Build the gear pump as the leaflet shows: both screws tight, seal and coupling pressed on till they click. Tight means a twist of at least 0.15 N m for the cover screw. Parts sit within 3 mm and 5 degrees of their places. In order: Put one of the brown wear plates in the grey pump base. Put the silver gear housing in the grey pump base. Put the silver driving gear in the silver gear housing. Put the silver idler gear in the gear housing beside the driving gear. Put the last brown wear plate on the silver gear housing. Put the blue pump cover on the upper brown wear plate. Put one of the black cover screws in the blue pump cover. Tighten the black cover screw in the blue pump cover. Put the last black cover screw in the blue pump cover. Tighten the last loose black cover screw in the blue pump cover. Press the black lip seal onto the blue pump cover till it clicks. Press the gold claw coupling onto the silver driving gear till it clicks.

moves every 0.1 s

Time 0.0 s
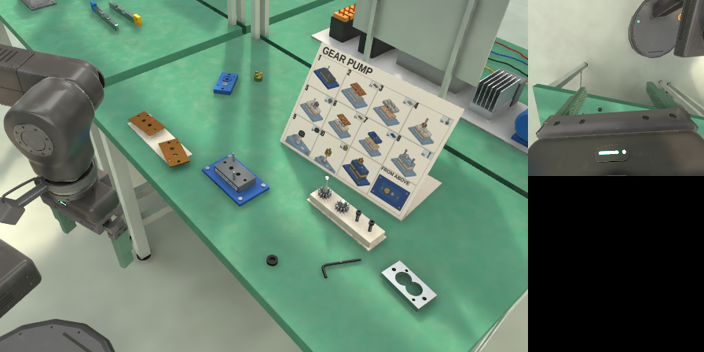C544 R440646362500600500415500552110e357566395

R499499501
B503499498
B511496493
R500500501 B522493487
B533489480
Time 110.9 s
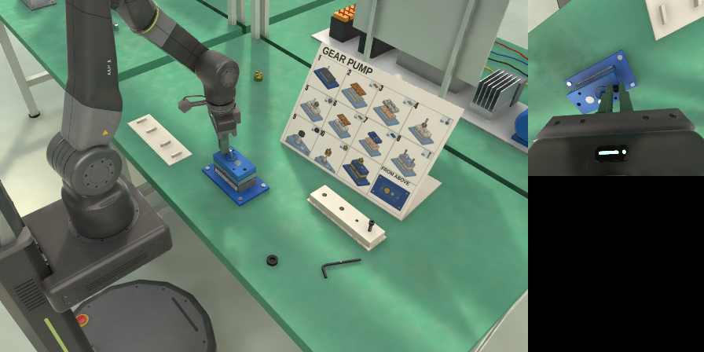C544 R477704484500600500479500598011e431568460

R500500499500555500500
R500500499500555500500
R500500499500556500500
R500500499500556500500
R500500499500555500500
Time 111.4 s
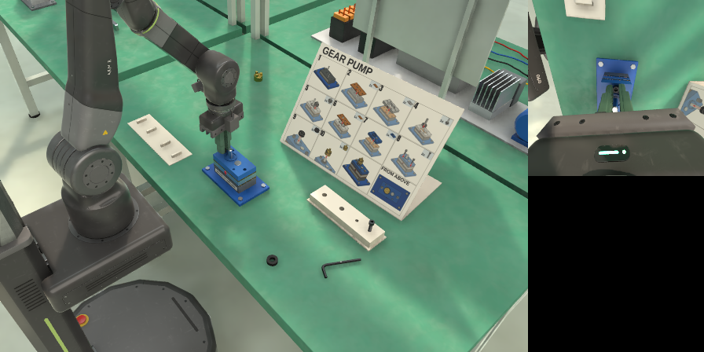C544 R477704484500600500572500569011e431568461

R500500499500555500500
R500500499500555500500
R500500499500555500500
R500500499500556500500
R500500499500552500500
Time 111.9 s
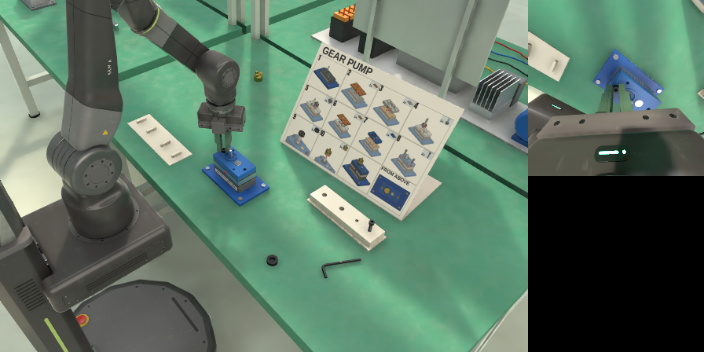C544 R477704484500600500597500475011e431568461

R500500499500533499500
R500500500500513499500
R500500500
hold
R500500500500500500514
R500500500500500500506
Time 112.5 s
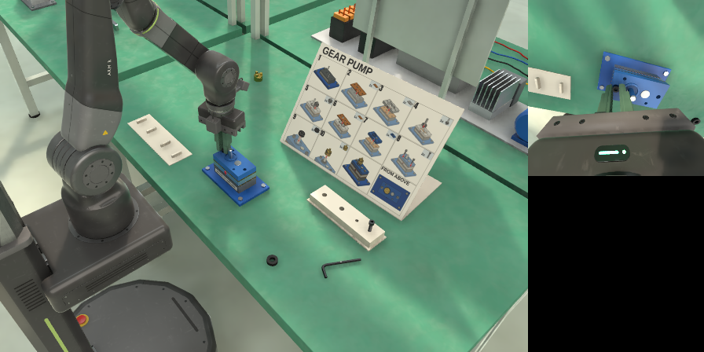C544 R477704483500600500586500448012e431568461

hold
hold
hold
hold
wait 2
R499491499
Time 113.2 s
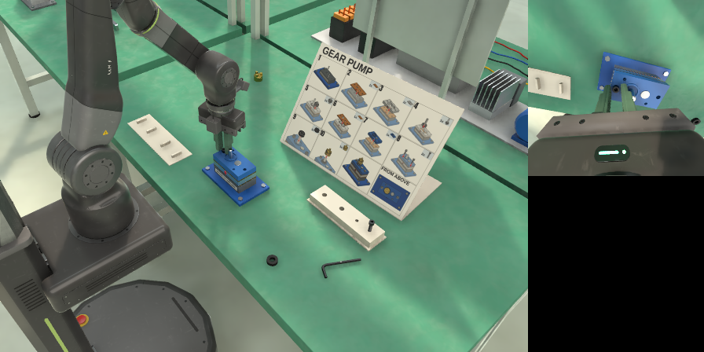C544 R478704484500600500586500448018e431568461

R500483499500499500511
R505476496500494500500
R514475491500486500500
R532480479500473500500
R547489469500462500500
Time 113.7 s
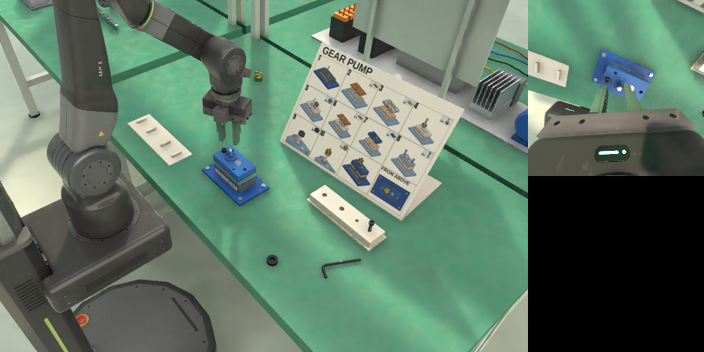C544 R484693479500600500595500468029e428566453

R554497466499456500500
R554501466499453499500
R553504466500452499500
R551504466500452500500
R550505467499451500500
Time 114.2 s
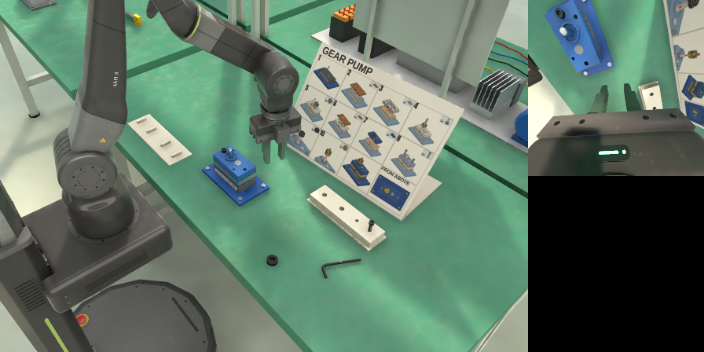C544 R512694462499600501587500550029e446571452

R549504469499451499500
R549504469499452499500
R549504468500452499500
R549505468500452499500
R550505467500452499500
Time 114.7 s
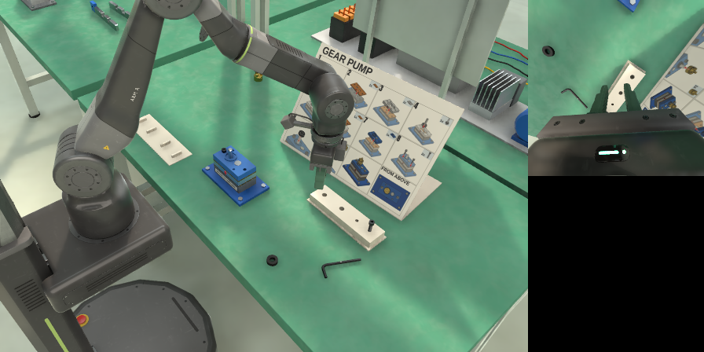C544 R539696445500600501516499599029e466581448

R552506466499452499500
R552509466499453499500
R545514471499460499500
R534516478500470499500
R518514488500482499500
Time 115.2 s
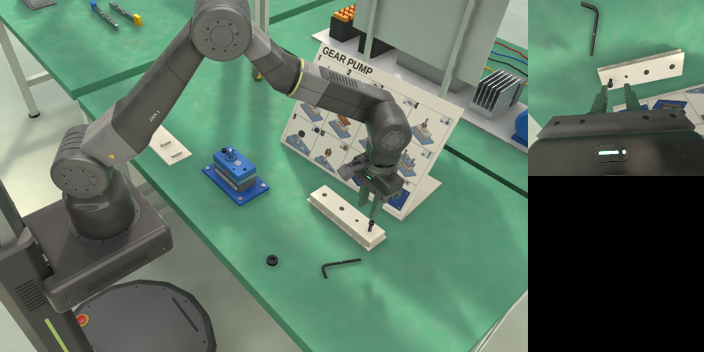C544 R564702429500600500444500583029e485596441

R506509495500490499500
R500504500
R500501500
R499500500499500500500
hold
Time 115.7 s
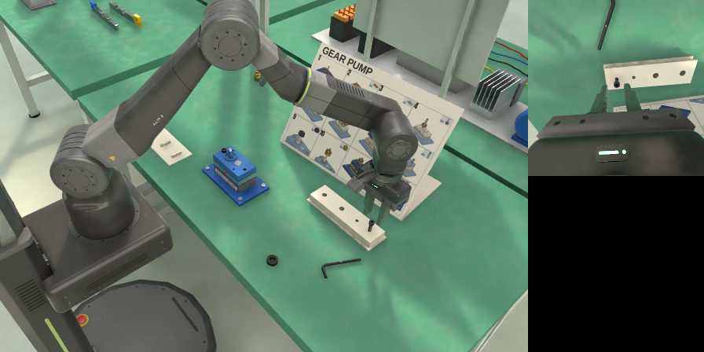C544 R567705427500600500436500577029e488599440

R498499501500500500500
hold
R499500500
R499505500
R498510501
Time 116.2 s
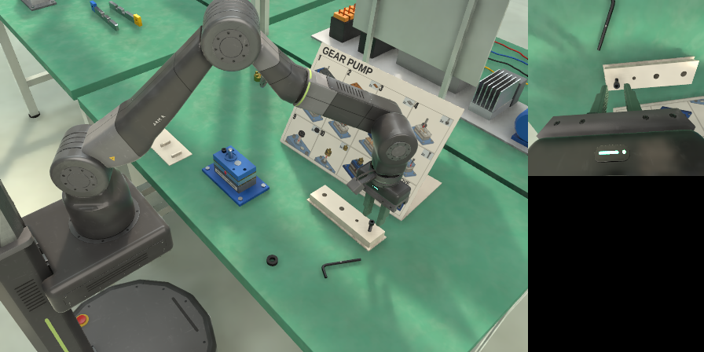C544 R566707427500600500436500577029e488599440

R498511501
R498509501
R498505500
hold
hold
R499499500500500500472
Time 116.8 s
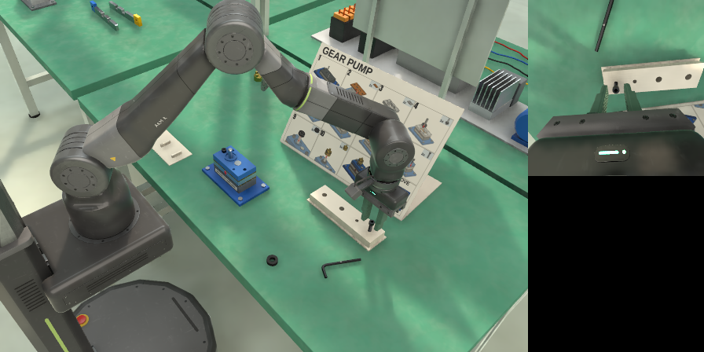C544 R566711428500600500436500577029e489601441

hold
hold
hold
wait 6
R498498501
hold
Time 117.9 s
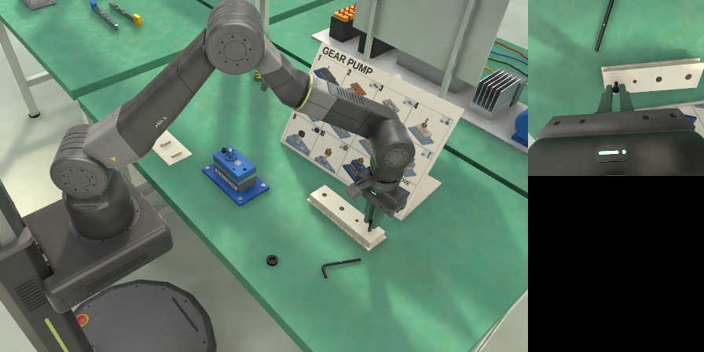C544 R566711428500600500436500577012e490601441

hold
hold
R499491500
R498482501500498500500
R492473503500491500500
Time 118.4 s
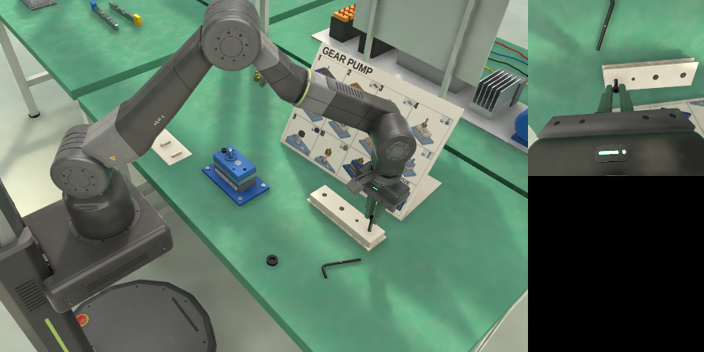C544 R566706428500600500434500576012e488599441

R485470507500483500500
R472471515500471500500
R460475521500460500500
R454480523500455500500
R455484523500454500500
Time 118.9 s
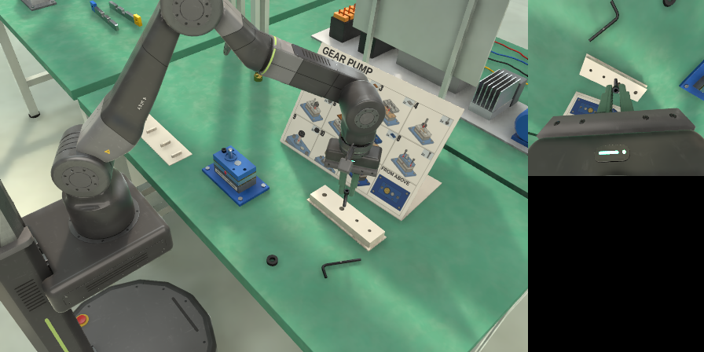C544 R548693437501600500402501521012e472585444

R456487523500454501500
R457488522500454501500
R457488522500454500500
R458488522500454500500
R458488521500454500500
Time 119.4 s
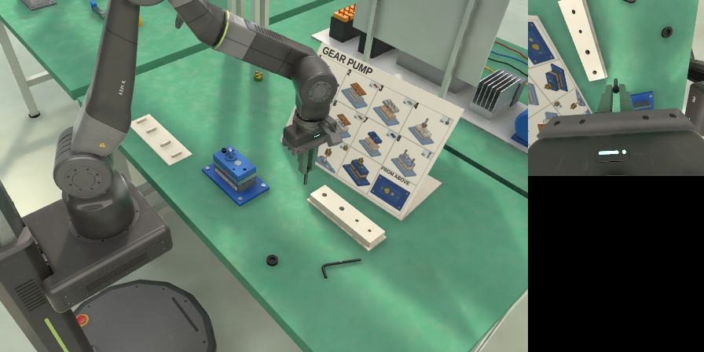C544 R526687449500600500420500440012e453574447

R458489521500454501500
R457489522500454501500
R456490523500454500500
R454491524501454500500
R453493524500456501500
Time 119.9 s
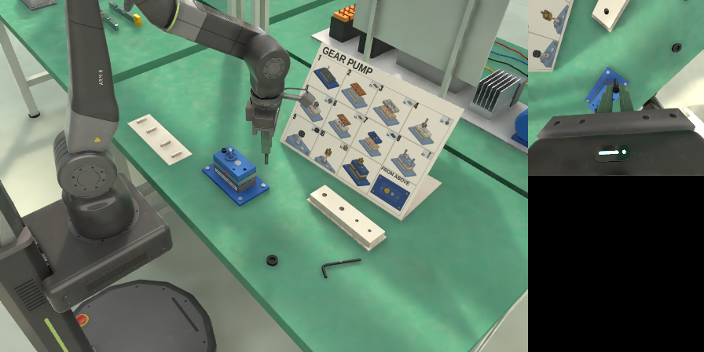C544 R503682461501600500493500400012e433567447

R459500521500462501500
R468507517501471501500
R482510510501483500500
R493509504500492500500
R498506501500497500500
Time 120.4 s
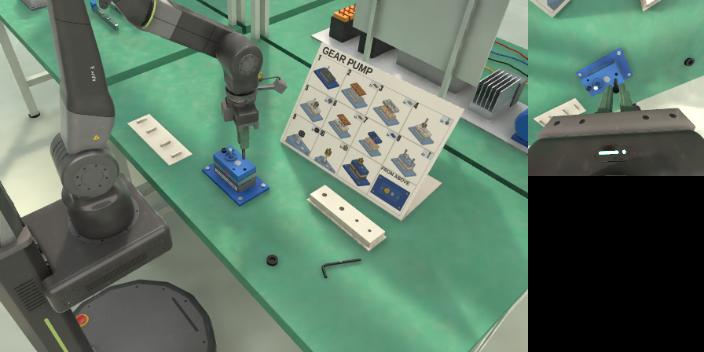C544 R491685467500600500530500405012e425565447

hold
hold
R500500500500500500500
hold
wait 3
R500499499
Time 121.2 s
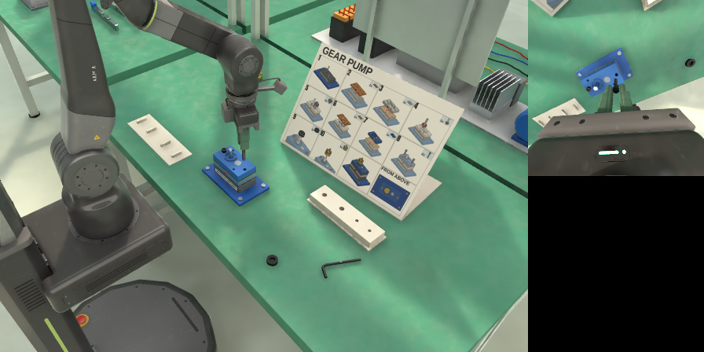C544 R491686467500600500530500405012e425565447

R500500499
hold
R500500500
hold
hold
R499506500
